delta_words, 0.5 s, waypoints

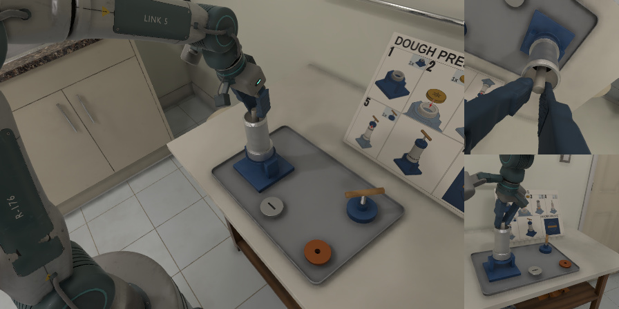R -28 471 621, 22 94 26, -72 -2 70, 15. Camera 676, -13 70 70, 98 18 0

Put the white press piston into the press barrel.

R away 1 tipaway 0 open 15
